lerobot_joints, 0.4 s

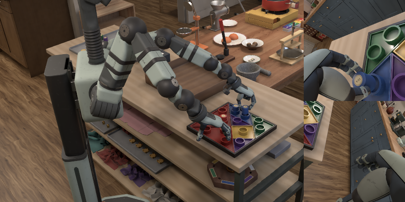R joints 158 -4 -49 126 -42 -5 -23, 432 -359 204, 0 0 -100, 100 0 0, 81, tips 13 -10 103, 18 89 104, 3 90 105, -11 90 102. L joints 113 -17 15 57 11 -18 1, 671 -13 70, -1 -1 -100, -98 19 1, 23, tips 13 -19 104, 20 -55 105, 5 -55 105, -8 -36 47. Torso joints 736. Base. Camera 169 -1402 1039, 5 85 -53, 99 -12 -9
{"right_j1.pos": 157.6, "right_j2.pos": -4.1, "right_j3.pos": -48.6, "right_j4.pos": 126.1, "right_j5.pos": -42.3, "right_j6.pos": -5.2, "right_j7.pos": -22.6, "right_grip.pos": 100, "right_thumb_x.pos": 12.5, "right_thumb_y.pos": -10.3, "right_thumb_z.pos": 103.3, "right_index_x.pos": 17.8, "right_index_y.pos": 89.0, "right_index_z.pos": 104.3, "right_middle_x.pos": 3.3, "right_middle_y.pos": 89.6, "right_middle_z.pos": 105.3, "right_ring_x.pos": -10.6, "right_ring_y.pos": 89.9, "right_ring_z.pos": 102.2, "left_j1.pos": 113.1, "left_j2.pos": -17.3, "left_j3.pos": 14.5, "left_j4.pos": 56.9, "left_j5.pos": 11.4, "left_j6.pos": -17.8, "left_j7.pos": 1.2, "left_grip.pos": 29, "left_thumb_x.pos": 12.7, "left_thumb_y.pos": -19.4, "left_thumb_z.pos": 104.2, "left_index_x.pos": 20.2, "left_index_y.pos": -55.0, "left_index_z.pos": 105.1, "left_middle_x.pos": 5.1, "left_middle_y.pos": -55.3, "left_middle_z.pos": 104.9, "left_ring_x.pos": -8.2, "left_ring_y.pos": -35.9, "left_ring_z.pos": 46.5, "t1.pos": 735.8, "forward.pos": 0.0, "left.pos": 0.0, "turn_left.pos": 0.0}

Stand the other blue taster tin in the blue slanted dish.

{"right_j1.pos": 157.6, "right_j2.pos": -4.1, "right_j3.pos": -48.6, "right_j4.pos": 126.0, "right_j5.pos": -42.3, "right_j6.pos": -5.2, "right_j7.pos": -22.6, "right_grip.pos": 100, "right_thumb_x.pos": 12.5, "right_thumb_y.pos": -10.3, "right_thumb_z.pos": 103.3, "right_index_x.pos": 17.8, "right_index_y.pos": 89.0, "right_index_z.pos": 104.3, "right_middle_x.pos": 3.3, "right_middle_y.pos": 89.6, "right_middle_z.pos": 105.3, "right_ring_x.pos": -10.6, "right_ring_y.pos": 89.9, "right_ring_z.pos": 102.2, "left_j1.pos": 111.8, "left_j2.pos": -17.4, "left_j3.pos": 14.3, "left_j4.pos": 55.5, "left_j5.pos": 11.3, "left_j6.pos": -18.4, "left_j7.pos": 1.1, "left_grip.pos": 11, "left_thumb_x.pos": 14.0, "left_thumb_y.pos": -33.6, "left_thumb_z.pos": 101.0, "left_index_x.pos": 19.0, "left_index_y.pos": -47.8, "left_index_z.pos": 103.2, "left_middle_x.pos": 4.9, "left_middle_y.pos": -48.9, "left_middle_z.pos": 103.0, "left_ring_x.pos": -8.2, "left_ring_y.pos": -36.0, "left_ring_z.pos": 46.5, "t1.pos": 735.8, "forward.pos": 0.0, "left.pos": 0.1, "turn_left.pos": 0.0}
